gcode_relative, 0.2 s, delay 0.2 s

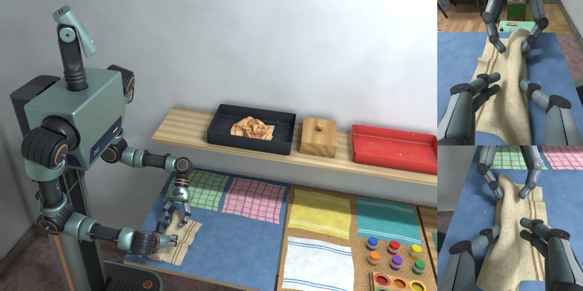R 338 -43 823, 4 73 -68, 100 0 6, 32, tips 0 -25 145, 12 24 147, -12 24 147. L 342 45 822, 4 -73 -69, -100 0 -5, 33, tips 0 26 145, 12 -24 146, -12 -24 146. Base. Camera 759 -1010 1975, -19 80 -56, 97 24 2

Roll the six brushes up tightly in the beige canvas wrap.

T1 G91 G1 X0.1 Y0.0 Z0.5 A0.0 B-2.8 C0.0 S26.3
T1 M100 (thumb) 0.0 1.0 0.0
T1 M100 (index) 0.0 -0.9 0.0
T1 M100 (middle) 0.0 -1.0 0.0
T2 G91 G1 X0.4 Y0.3 Z1.2 A0.2 B-2.9 C0.0 S26.5
T2 M100 (thumb) 0.0 -1.0 0.0
T2 M100 (middle) 0.0 1.6 0.0
